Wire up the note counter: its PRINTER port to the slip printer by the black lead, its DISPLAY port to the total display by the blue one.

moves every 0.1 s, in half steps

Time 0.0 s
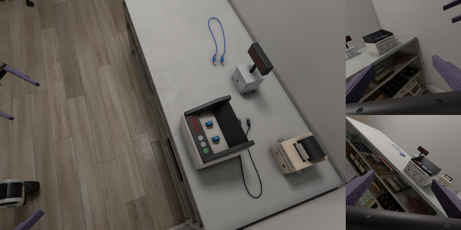C566 R435653238558514580578462450128e327672174 L385661331590515459457512410128e258654324

R500500500500500500489 L500500500500500500489
R498496514497494497500 L506500496504502502500
R492490536495488491475 L516500490508506506472
R489486557491480485500 L526502481513510510500
R488480569490476482460 L531500477514512513470
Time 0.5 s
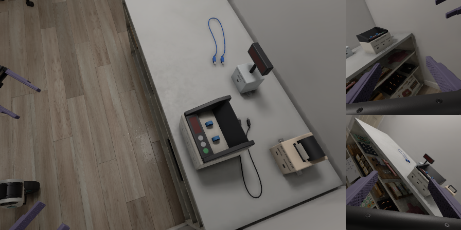C566 R433650247550514585579453461103e331672174 L389661328587522455452516414089e260652330

R486480573489474482500 L533500476516514514500
R484480574489474480481 L533502476518514515484
R485480572489474480500 L533502476518512515500
R485480572489474482486 L533500476518512515483
R485480572489474482500 L534500478518514515500
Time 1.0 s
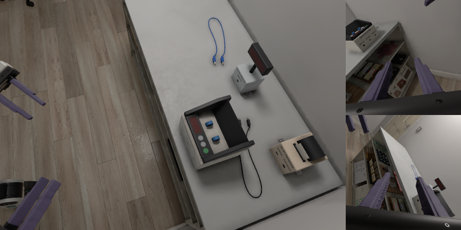C566 R429645268530516594575436486059e346668177 L398661321576541450438522424050e271642346

R485480572489474482485 L534502478518514515485
R485480572489474480500 L531502479516514514500
R485482570489474480492 L530500478516512514492
R488484560490476484500 L525500483515510511500
R492488547492482488500 L518498489509508509500
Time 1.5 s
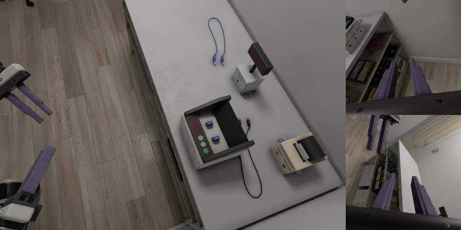C566 R426640286511522597563423510036e361660184 L407662316564558449427524435027e288634356

R493492530497490492500 L510500492506504505500
R495496511499496497500
R500498500
L500498500
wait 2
B501500501
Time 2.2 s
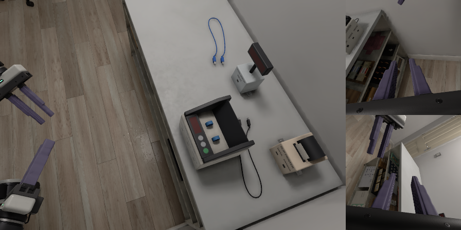C566 R425639288508523597561422513036e364658186 L407662315563559450426524437027e291634356

B507500506
B516500515
B528501525
R501502503 L501502503 B539501534
B547502543
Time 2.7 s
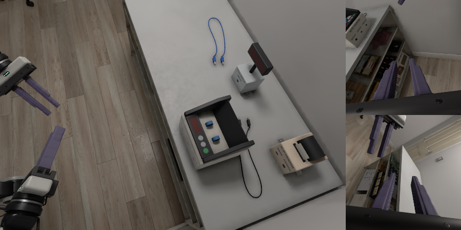C566 R431639300502522597560422517036e377658193 L412661326566559454431524431027e293634359

R501502503 B554502549
L499502502 B560503554
B564503558
B565504559
B565504559
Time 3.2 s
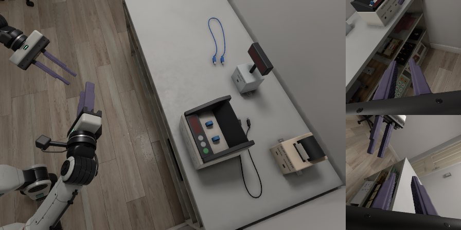C566 R444639338481523596556422529036e414658222 L420662359574559469447524419027e297634365

B563504557
B558503554
B552502548
B545502541
B536501533
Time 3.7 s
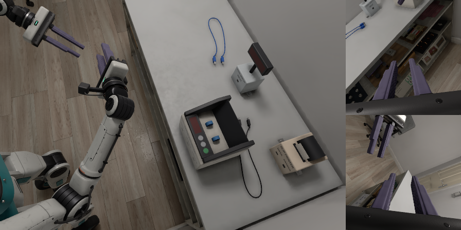C566 R450639374463523590549422540036e442658254 L422662390579559484464524410027e300634373

B526501524
L501498498 B516500514
R500498496 B507500504
L501498498 B507500492
B515500479
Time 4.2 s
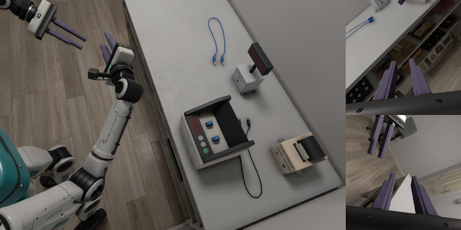C566 R451639383459523588547422541036e449658263 L423661398579559487467524409027e302634376

R504502502 L504502502 B527499466
B538498455
R504502500 L504502500500502500500 B546497445
L503500499 B552497437
R503500499 B557497431
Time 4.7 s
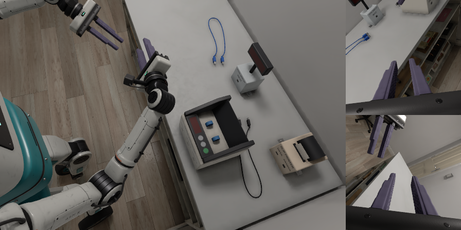C566 R489639378476523594554422532036e464658261 L464662398576559472451524416027e341634399

B560496427
L503500499 B561496425
R501500498 B560496426
B558496429
B553496434
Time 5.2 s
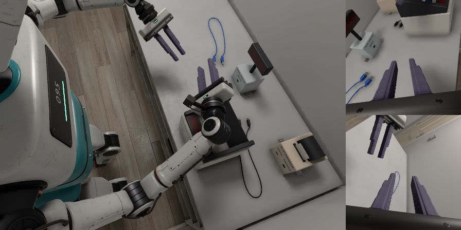C566 R543639359503523597561422516036e487658253 L525662385565559452429524433027e407634420

B547497441
L496498500 B540498450
B532499461
B522499473
R497498503 L497498501 B511500486
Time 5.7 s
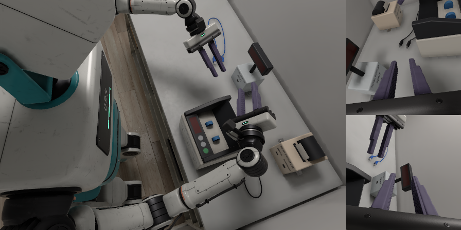C566 R573639339520523595563422505036e499658245 L560662368555560442419524447027e449634423

R496498505 L497498503
hold
hold
hold
hold
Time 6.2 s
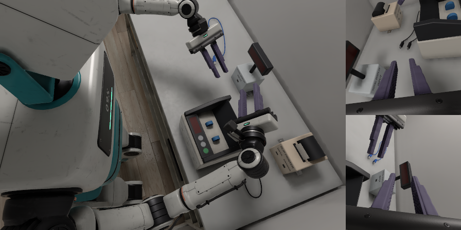C566 R574639339521523595563422505036e499658245 L560662368555559442418524447027e450634423

hold
R503504497494494493500 L510500487505504502500
R507508494489486486500 L521500474510508507500
R509510491486480483500 L529502465515510511500
R509510491485478480500 L534504460517512512500
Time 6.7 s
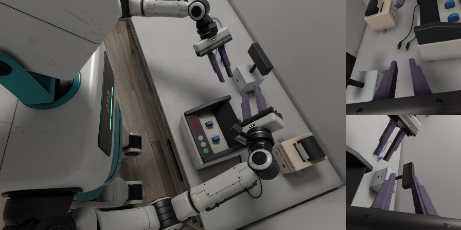C566 R575641337513528595553417518036e505654243 L565662362548567443414523455027e460635421

R509512489486478478500 L536504459519512511500
R510516487486478478500 L535508461519514511500
R512518483484478477500 L537512462519514511500
R513520482484478477500 L538514465519512511500
R514522480486476478500 L537518466519512511500
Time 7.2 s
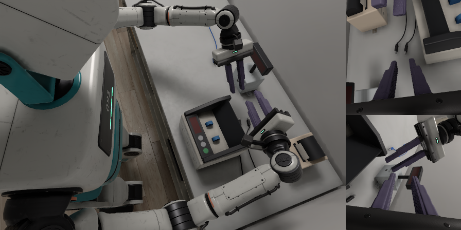C566 R578646333500540592528412539036e514645241 L575665351533581452407520470027e484635410

R514526478488476477500 L538522469518512513500
R515530476488478477500 L539528472518512513500
R515534472488478477500 L538530474517514510500
R516538470489478475500 L540534474517514510500
R519542469490478473500 L541536477519512511500
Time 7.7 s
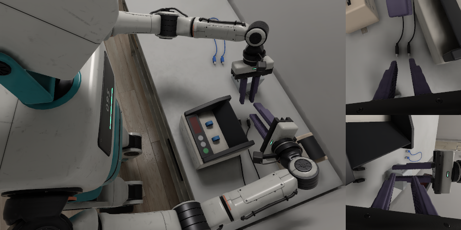C566 R583655326491550586498414550036e520637240 L586673344517591463402512486027e504629394

R521546463490478473500 L540538479520512509500
R520548461492480474500 L537538482518512508500
R517542468494484480500 L530530487513508506500
R513530477494488484500 L521520492509504504500
R507516490 L511512496505502502500
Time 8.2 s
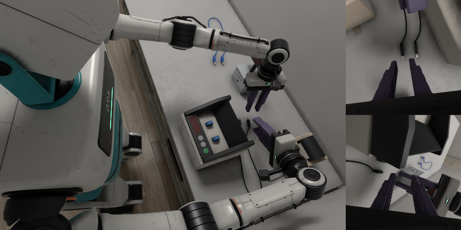C566 R587665318488557581473419553036e524631240 L594681340507596474400506495027e516620375

hold
R500500500501500498500 L502500501
hold
hold
L501526494
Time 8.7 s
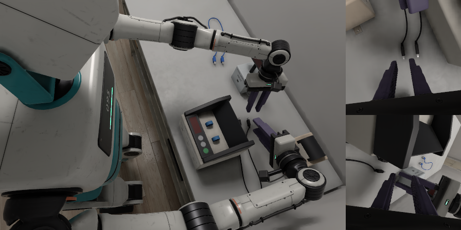C566 R587665318488557581472420553036e523631240 L595682340507596474400506495027e517620374

L503552488
L503556484500502500500
L504546486501502498500
L503538488
R500500500 L502532492
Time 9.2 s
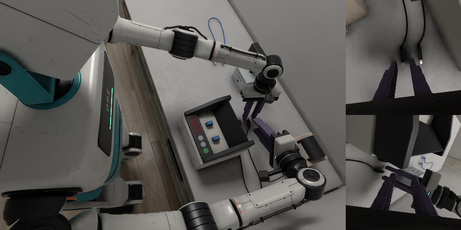C566 R587665318488557581473420553036e523631240 L595695336507596474400506496027e517622367

L502518496
hold
hold
L501498498500500500473
hold
hold
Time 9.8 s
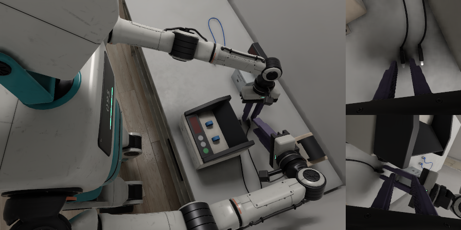C566 R587665317488557581473419553036e524631240 L595696336507596474400506496027e517622366

hold
hold
hold
hold
hold
L497472507
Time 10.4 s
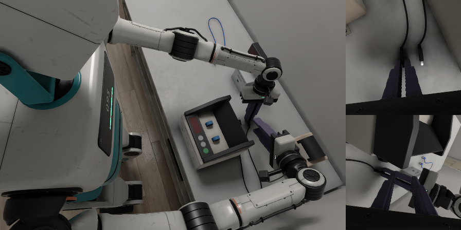C566 R587665317488557581473419553036e524631240 L595696336507596474400506496008e517622366

L497448512498502499500
R499500502 L497450507496512494500
R499500502 L497466497492524488500
L497478492491530487500
R499500502 L499480493489532486500
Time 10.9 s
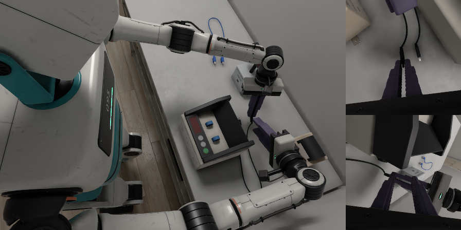C566 R587665318488557581473419553036e523631240 L595686336510594469402514511008e515624375

L499482493490534484500e493502525
L497482492490534484500
R499498502 L497480492490532484500
L496482489490532484500
L498482490490532484500
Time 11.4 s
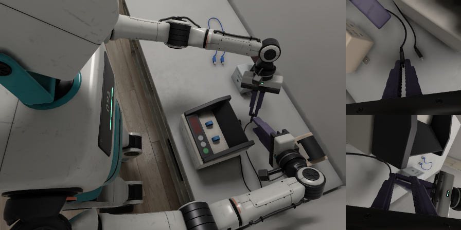C566 R587665318488557581472420553036e523631240 L594681334512589456413531538008e512625380

L498482490489532486500
R501500503 L495482491491532487500
L496480489491532485500
L496480489490532484500
L496480489490532484500
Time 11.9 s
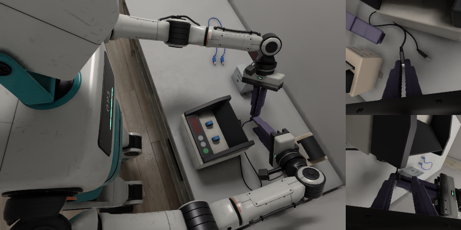C566 R587665318488557581472419553036e524631240 L593675331509583444434547559008e513625381

L496480489490532484500
L496482489491532485500
R499500502 L495486491492526488500
L496488494495520491500
L499494497498512495500
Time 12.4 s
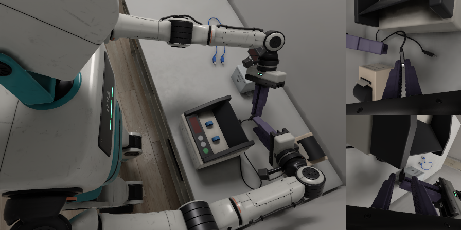C566 R587665319488557581473420553036e523631240 L592671329504577437458559569008e514622378

hold
hold
hold
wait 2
L499500502
hold
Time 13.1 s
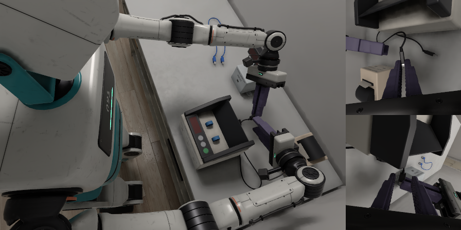C566 R587665319488557581473419553036e523631240 L592671329503577436459559570008e515621378

hold
L498500499
hold
hold
R495514520
R491528538499500502492
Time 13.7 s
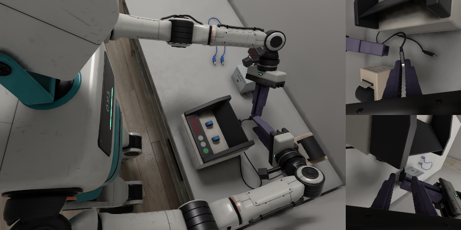C566 R587666320488557581472419553036e523631241 L592671329503577436459559570008e515622378

R492530541
R497522531
R497512516
R500504504
hold
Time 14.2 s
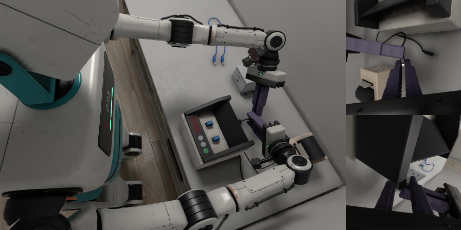C566 R585671327488557581473419553028e523631246 L592671329503577436459559570008e515622378

R500500500500500500472
hold
hold
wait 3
L500500500498500499518
hold
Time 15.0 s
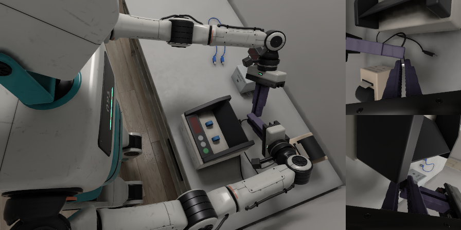C566 R585671327488558581473420553015e523631246 L592671329503577436459559569008e515622378

hold
hold
hold
hold
L500492509
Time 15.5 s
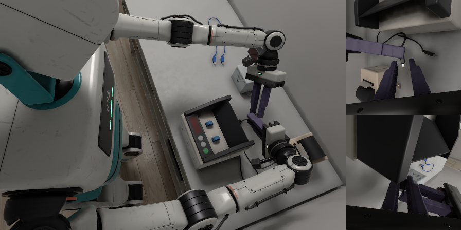C566 R585671327488557581473419553015e523631246 L592671329503577436460560569026e514622378

L499476522
R502506492495502498500 L498464528
R506518472485502493500 L498466528
R511524457477502492500 L500476520
R514524449472504489500
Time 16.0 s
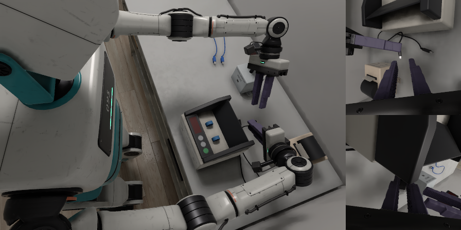C566 R587675320492568573470428563015e523632243 L591663335504577436460560569026e514619382

R515514454470504489500 L499498502
R515498463468504488500
R515476476468504488500
R512460488467504489500
R511462494467504489500
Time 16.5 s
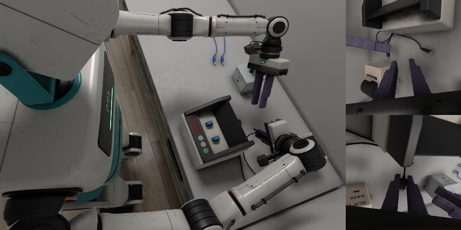C566 R591670313504587550467454582015e525628241 L591663335503577436460560569026e514619382

R512476492467502489500
R511498485468502488500
R511522481468504488500
R512540479468504488500
R513552477470504489500
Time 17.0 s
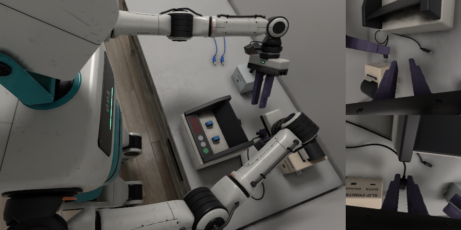C566 R594675308515597521466485593015e527623247 L591663335503577436460560569026e514619382

R511552476472504489500
R507544481477502492500
R505526489485502493500
R502512495
hold
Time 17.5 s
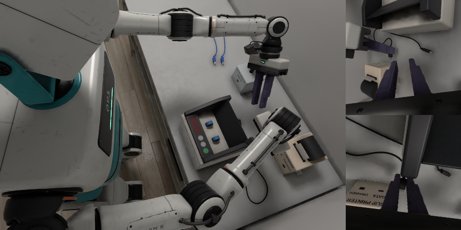C566 R596683305521598507468501595015e525624251 L591663335503577436460560569026e514619382

hold
hold
R515510482502498496500e503500479
R530522463503498493500e502508466
R539528454504500491500
R538526456504500491500
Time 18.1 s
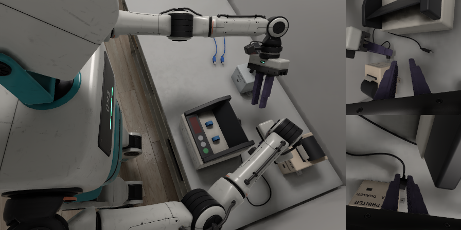C566 R601687298525596509467500594015e526625245 L591663335503577436460560569026e514619382

R529518469503500493500
R523510484502500495500
R519504498
R516500503
R515498507
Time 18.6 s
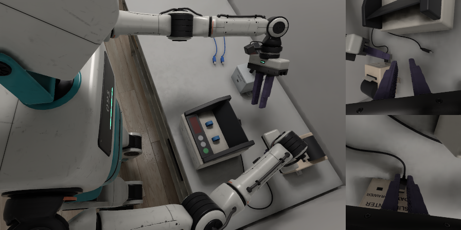C566 R607690294529595511467500594015e526625245 L591663335503577436460560569026e514619382

R513500506
hold
hold
hold
R514500504
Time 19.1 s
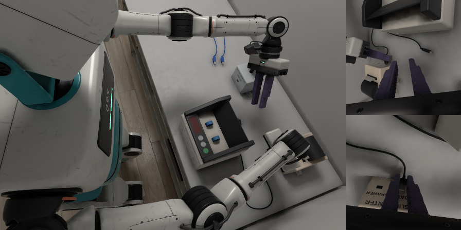C566 R608690295528595510467500594015e526623248 L591663335503577436460560569026e514619382

R519500507502498496500
R524500509
R526500510501500494500
hold
hold
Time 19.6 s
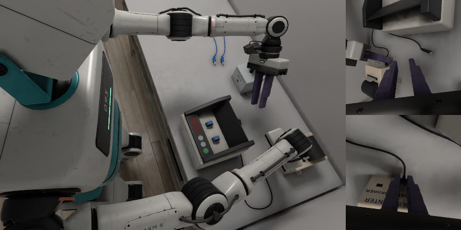C566 R610690295528596510467500594015e526620252 L591663335504577436460560569026e514619382

hold
R515500505
R509500504
R504500502
R499498502
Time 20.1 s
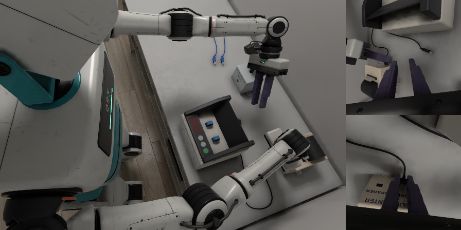C566 R610690295530595510467500594015e526623249 L591663335503577436460560569026e514619382

R497498501
hold
hold
R497498501502500501517
hold
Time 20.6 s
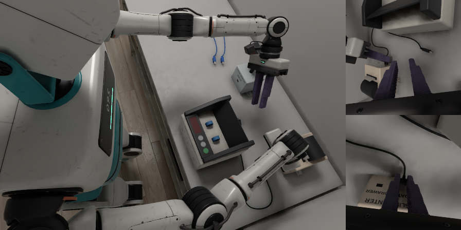C566 R610690295530595511467500594015e526624247 L591663335503577436460560569026e514619382

hold
hold
hold
R501502498
R499496497
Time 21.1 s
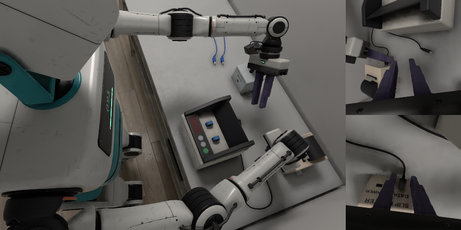C566 R609690295530595511467500594032e526624247 L591663335503577436460560569026e514619382

R493470497
R485444495
R483438494
R487448494
R495470498
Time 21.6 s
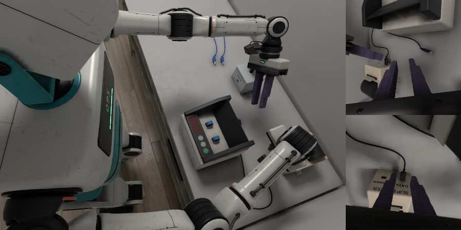C566 R606677294531595511467500594032e527623240 L591663335503577436460560569026e514619382

R497490501
hold
hold
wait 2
R499490506502496501500 L500506500506490505500
R498478514504494502500 L499512502510480511500
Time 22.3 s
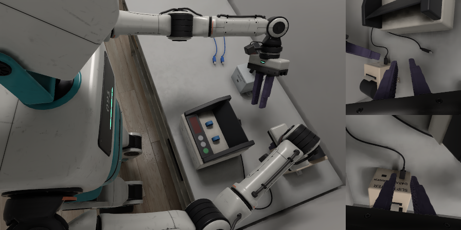C566 R606675294530595512466499594032e527622241 L591664335504578437457558569026e514619382

R498468519505492502500 L497516503511474514500
R499464522507490503503 L497518503513470515500
R498460523509492504500 L497520501514470517500
R496456523509492504500 L497520503514470517500e498498504
R498452519509492504500 L497518503515470516500
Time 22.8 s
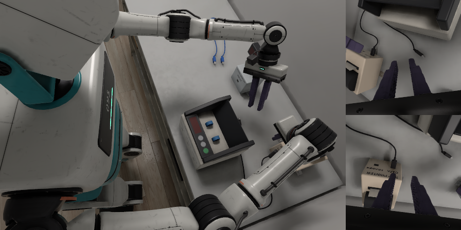C566 R605665300526594521458491590035e529617243 L590669336507586449431541560026e513621384

R497452516509494504500 L496518505513470515500
R498452514510494502500 L497518503512470517500
R499452511510496502500 L495518502514470517500
R501450507509498504500 L495516502515470516500
R501450507509498504500 L495518502515470516500
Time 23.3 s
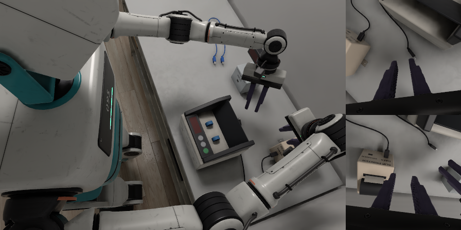C566 R605651304521593530455482587035e530611244 L589673337506593463411522541026e513621382

R502450505510500502500 L494518504514470517500
R501452503510500502500 L494518504514470517500
R504452502511500501500 L495518502515472516500
R504452500511502501500 L495516502515470516500
R504458500508502502500 L492516503514470517500
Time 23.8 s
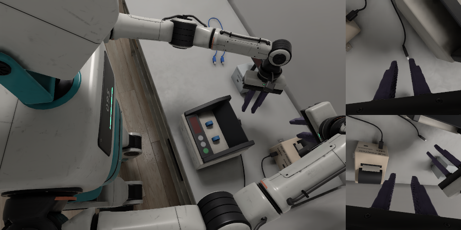C566 R606638305520590540455472585035e531605243 L588678337499597477401503515026e516619375

R504466500506502501500 L492516503513472515500
R502472501506500501500 L495514502510476511500
R500480500504500500500 L497510503508482510500
R502488501 L498506499506490507500
hold
